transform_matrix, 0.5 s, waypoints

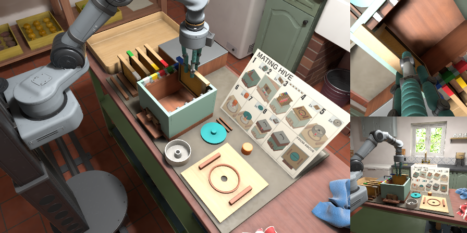R 591 -115 224, -1 0 -100, -100 -3 1, 27. Camera 85 -747 942, 35 52 -78, 83 -56 0
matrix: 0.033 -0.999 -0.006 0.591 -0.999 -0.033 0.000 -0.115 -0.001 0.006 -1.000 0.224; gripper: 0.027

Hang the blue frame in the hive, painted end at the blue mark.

matrix: 0.033 -0.999 -0.001 0.590 -0.999 -0.033 -0.004 -0.114 0.004 0.001 -1.000 0.180; gripper: 0.000
